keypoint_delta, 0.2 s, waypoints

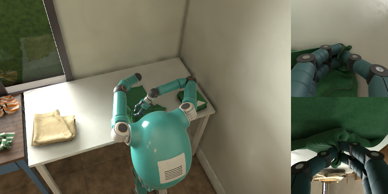R -22 1549 1157, -58 78 -24, 39 0 -92, 0, tips 0 -12 146, 12 6 147, -12 5 147. L -179 1563 1377, -70 71 -11, -39 -24 89, 0, tips 0 10 145, 12 -3 147, -12 -2 145. Base. Camera 1608, 3 76 65, 100 -4 0

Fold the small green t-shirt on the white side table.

R509504504500500500500500500t500530483i500478488m500476486 L506504501494494505497497497t500474485i500523487m500519489 B500500500
